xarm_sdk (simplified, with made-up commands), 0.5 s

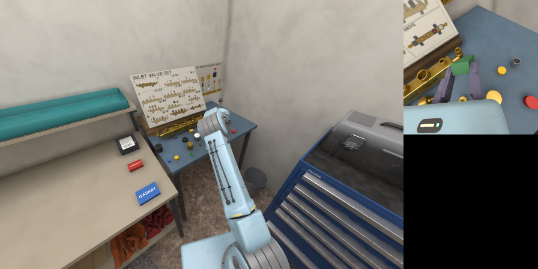R 863 -135 968, 92 -12 -38, -13 -99 1, 29. Head -13 38. Camera 24 165 1460, 76 -18 -62, -23 -97 0
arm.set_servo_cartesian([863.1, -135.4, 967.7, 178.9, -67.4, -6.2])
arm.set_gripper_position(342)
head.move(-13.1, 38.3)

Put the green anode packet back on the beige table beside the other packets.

arm.set_servo_cartesian([827.4, -131.5, 979.0, 179.2, -55.5, -6.5])
arm.set_gripper_position(0)
head.move(-13.1, 38.2)
